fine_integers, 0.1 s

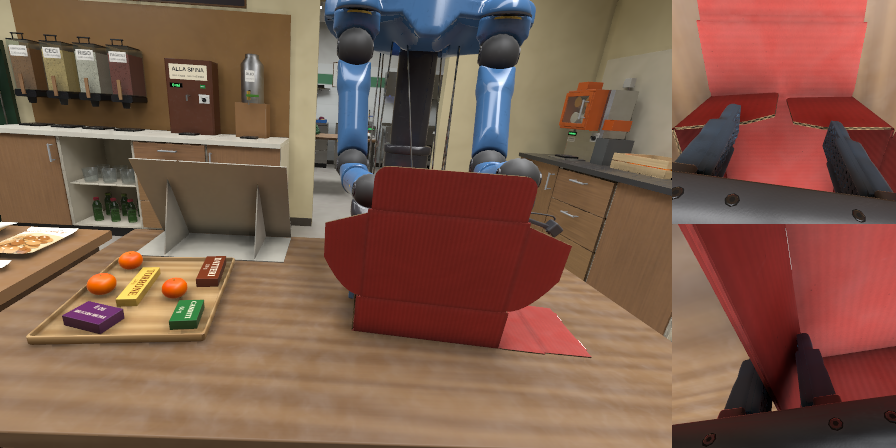R 596 -139 47, 35 -1 -94, 2 100 0, 25. L 582 138 94, 2 0 -100, 98 -20 2, 77. Base. Camera 1261 -149 424, -95 -7 -32, -10 99 6
59552,-13940,4711,307,27827,-98,2491,58217,13764,9392,24207,19797,165,7665,0,0,0

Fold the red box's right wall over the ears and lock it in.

59798,-15137,3687,169,27908,-859,2015,58250,13863,8198,24304,19894,-38,7874,0,22,6
